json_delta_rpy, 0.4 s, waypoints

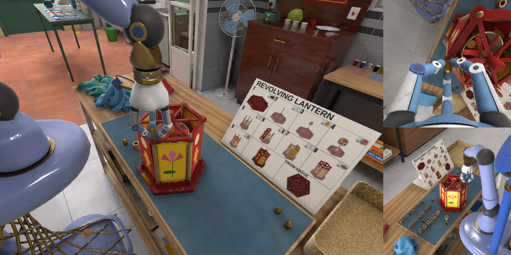R 359 -217 1057, -2 2 -100, 100 -1 -2, 11, tips 0 -12 146, 13 7 146, -12 7 146. Base. Camera 187 -594 1396, 49 61 -62, 80 -60 4

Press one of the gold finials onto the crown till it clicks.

{"arm": {"position": {"x": 0.0, "y": 0.2, "z": -11.0}, "grip": 0.00, "thumb": {"thumb_x": 0.0, "thumb_y": 14.6, "thumb_z": -8.0}, "index": {"index_x": -19.5, "index_y": -11.1, "index_z": -12.4}, "middle": {"middle_x": 17.3, "middle_y": -10.4, "middle_z": -11.3}}, "base": {"forward": 0.0, "left": 0.2, "turn_left": 0.0}}
